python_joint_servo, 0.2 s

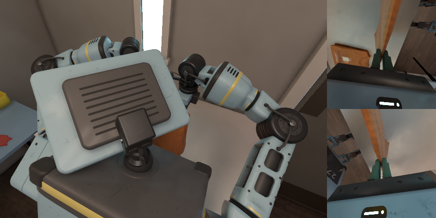R joints 140 15 -83 94 -65 100 -5, 423 -17 382, 0 1 -100, 100 -5 0, 7. L joints 144 46 -90 107 116 -104 -30, 433 218 379, 0 0 -100, -100 6 0, 8. Torso joints 425. Base. Camera -76 -124 887, 67 26 -70, 41 -91 5
right.servo_j([2.438, 0.264, -1.456, 1.633, -1.130, 1.753, -0.085])
right.gripper.move(0.007)
left.servo_j([2.518, 0.807, -1.579, 1.863, 2.028, -1.811, -0.516])
left.gripper.move(0.008)
torso.move(0.425)
base.move(0.000, 0.000, 0.000)

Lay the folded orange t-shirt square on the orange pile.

right.servo_j([2.438, 0.263, -1.456, 1.630, -1.130, 1.754, -0.087])
left.servo_j([2.518, 0.809, -1.579, 1.862, 2.028, -1.812, -0.516])
left.gripper.move(0.007)
base.move(-0.001, 0.019, 0.000)
